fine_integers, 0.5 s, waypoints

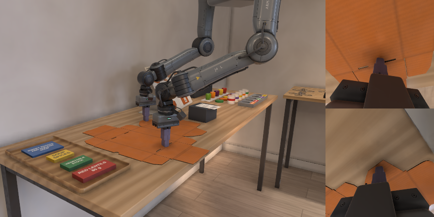R 356 -215 15, 0 0 -100, -97 -25 0, 0. L 348 139 15, 1 0 -100, -97 -25 -1, 0. Base. Camera 612 1085 402, -25 -94 -24, -97 25 2
35586,-21543,1502,24800,-19248,-22,0,34790,13879,1508,-24757,19249,-95,0,0,0,0

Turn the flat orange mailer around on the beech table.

41183,-18753,1103,27822,-14617,12,0,27813,14080,1004,-27805,14541,-53,0,-20,9,5
